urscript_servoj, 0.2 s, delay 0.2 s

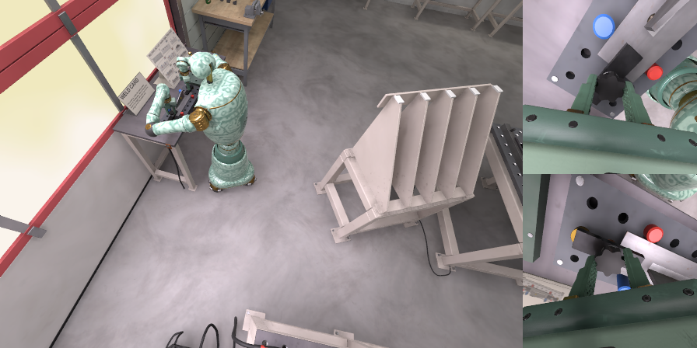R joints 73 54 -59 125 -148 134 159, 412 -239 89, 0 0 -100, -60 80 0, 38. L joints 82 23 -71 114 130 -136 -105, 412 61 89, 0 0 -100, -89 -45 0, 37. Torso joints 276. Base. Camera -440 1067 1351, 5 -48 -87, -96 -25 8
servoj([1.2680, 0.9468, -1.0300, 2.1855, -2.5809, 2.3324, 2.7755]) # right
rq_move(167) # right
servoj([1.4243, 0.3960, -1.2461, 1.9953, 2.2624, -2.3777, -1.8358]) # left
rq_move(168) # left
set_torso([0.276])
set_base([0.000, 0.000, 0.0000])

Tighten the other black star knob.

servoj([1.2706, 0.9470, -1.0338, 2.1856, -2.5774, 2.3291, 2.7623]) # right
rq_move(139) # right
servoj([1.4241, 0.3972, -1.2458, 1.9985, 2.2598, -2.3672, -1.8229]) # left
rq_move(138) # left
set_base([0.000, 0.000, -0.0002])
